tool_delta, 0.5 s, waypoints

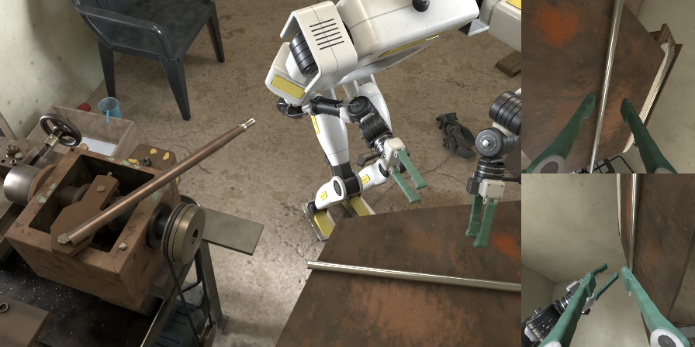R 419 1105 776, 34 0 -94, 0 100 0, 52. L 543 1098 626, -7 80 -60, -11 -60 -79, 52. Camera 2025, -1 80 61, 100 1 0

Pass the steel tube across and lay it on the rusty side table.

R500500500500500500500 L500502489501500500500
